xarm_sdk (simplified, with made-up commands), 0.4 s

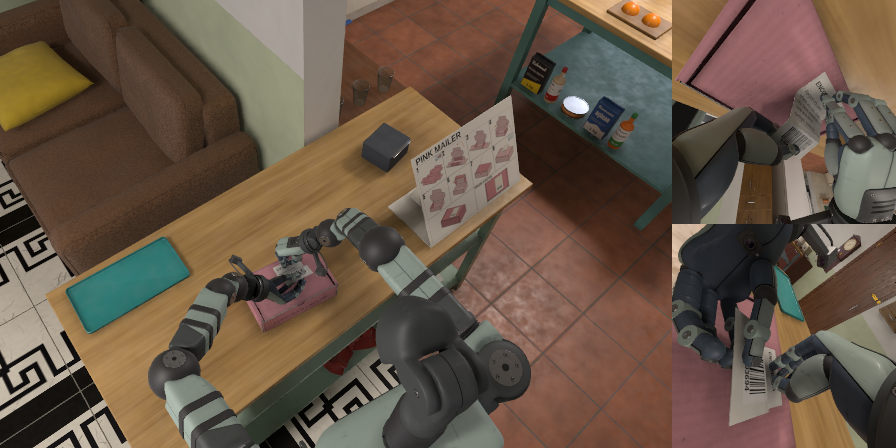R 616 -65 904, 6 8 -100, 62 78 10, 1, tips 7 29 101, 20 42 106, 3 41 105, -11 42 102. L 546 -65 939, 14 -99 -8, 34 -3 94, 0, tips 14 -35 105, 18 -43 106, 4 -44 104, -11 -40 102. Base. Camera -9 196 2120, 46 -30 -83, -49 -87 5
right.set_servo_cartesian([615.8, -65.0, 904.0, 174.5, -0.1, 141.8])
right.set_gripper_position(5)
right.move_thumb(7.3, 28.8, 101.3)
right.move_index(19.6, 42.5, 105.7)
right.move_middle(3.1, 41.3, 105.2)
right.move_ring(-10.6, 42.2, 102.2)
left.set_servo_cartesian([546.3, -65.2, 938.5, 95.1, 19.3, 9.8])
left.set_gripper_position(0)
left.move_thumb(14.1, -34.7, 104.5)
left.move_index(18.2, -43.3, 105.8)
left.move_middle(3.8, -44.1, 104.0)
left.move_ring(-10.6, -39.6, 101.8)
base.move(0.0, 0.0, 0.0)

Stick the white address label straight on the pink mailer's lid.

right.set_servo_cartesian([615.6, -64.8, 895.7, 174.6, 0.0, 141.8])
right.set_gripper_position(31)
right.move_thumb(9.9, 25.6, 103.2)
right.move_index(18.6, 42.5, 105.7)
right.move_middle(3.1, 41.6, 105.3)
right.move_ring(-10.6, 42.1, 102.2)
left.set_servo_cartesian([548.0, -64.6, 939.3, 94.9, 19.2, 9.8])
left.move_thumb(15.9, -45.6, 100.6)
left.move_index(17.1, -37.9, 103.0)
left.move_middle(3.8, -42.6, 102.7)
left.move_ring(-10.6, -39.5, 101.8)
